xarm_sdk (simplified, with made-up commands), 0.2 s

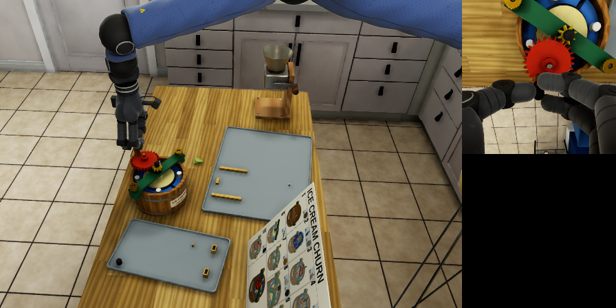R 1020 -193 181, 0 0 -100, -5 100 0, 3, tips 0 -15 159, 15 7 158, -15 14 161. Base. Camera 581 627 947, 14 -73 -67, -98 -20 1
arm.set_servo_cartesian([1019.8, -193.4, 181.5, 179.9, -0.2, -177.0])
arm.set_gripper_position(17)
arm.move_thumb(0.0, -15.1, 159.2)
arm.move_index(15.2, 7.2, 157.9)
arm.move_middle(-15.2, 13.6, 161.0)
base.move(0.0, 0.0, 0.0)

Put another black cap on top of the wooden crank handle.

arm.set_servo_cartesian([1018.6, -193.4, 175.9, 179.9, -0.2, -177.0])
arm.set_gripper_position(0)
arm.move_thumb(0.0, -10.2, 156.7)
arm.move_middle(-15.2, 4.6, 156.1)
